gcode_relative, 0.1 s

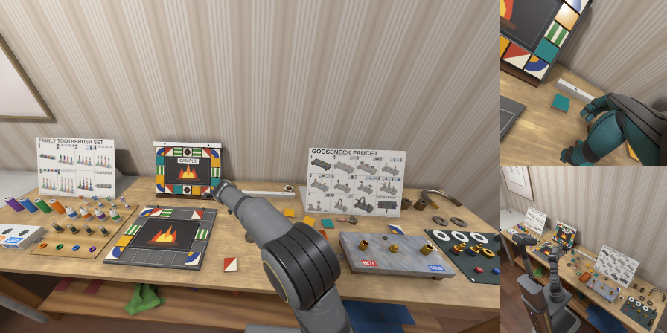R 519 264 82, 5 11 -99, 94 -34 1, 57, tips 13 5 105, 18 74 106, 3 74 105. Base. Camera 28 165 615, 83 5 -55, 7 -100 0

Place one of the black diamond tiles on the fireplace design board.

G91 G1 X14.9 Y-18.4 Z-0.3 A0.9 B-0.4 C-2.9 S57.0
